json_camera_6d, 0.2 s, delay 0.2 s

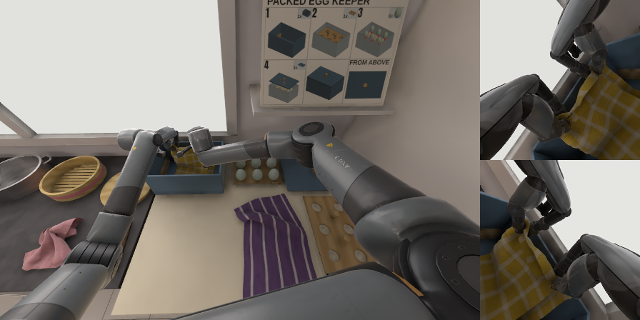R -195 -72 755, 1 40 92, -46 -81 36, 1, tips 15 31 124, 24 48 124, 6 48 125, -14 42 57. L -298 -69 750, 0 40 92, -42 83 -37, 0, tips 17 -27 123, 23 -44 122, 6 -43 123, -14 -43 56. Base. Camera 1455, 0 -67 -74
{"right": {"position": [-0.195, -0.072, 0.755], "rotation": [-0.888, 0.424, -0.177, -0.459, -0.814, 0.356], "gripper": 0.001, "thumb": [0.015, 0.031, 0.124], "index": [0.024, 0.048, 0.124], "middle": [0.006, 0.048, 0.125], "ring": [-0.014, 0.042, 0.057]}, "left": {"position": [-0.298, -0.069, 0.750], "rotation": [0.907, 0.387, -0.166, -0.422, 0.830, -0.366], "gripper": 0.000, "thumb": [0.017, -0.027, 0.123], "index": [0.023, -0.044, 0.122], "middle": [0.006, -0.043, 0.123], "ring": [-0.014, -0.043, 0.056]}, "base": [0.000, 0.000, 0.000]}

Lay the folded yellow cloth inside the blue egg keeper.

{"right": {"position": [-0.194, -0.030, 0.779], "rotation": [-0.888, 0.408, -0.213, -0.460, -0.779, 0.426], "gripper": 0.000, "thumb": [0.018, 0.047, 0.119], "index": [0.023, 0.041, 0.122], "middle": [0.006, 0.042, 0.121], "ring": [-0.013, 0.042, 0.057]}, "left": {"position": [-0.298, -0.026, 0.774], "rotation": [0.909, 0.367, -0.198, -0.417, 0.793, -0.443], "gripper": 0.000, "thumb": [0.018, -0.036, 0.121], "index": [0.023, -0.041, 0.121], "middle": [0.006, -0.041, 0.121], "ring": [-0.013, -0.042, 0.057]}, "base": [0.000, 0.000, 0.000]}
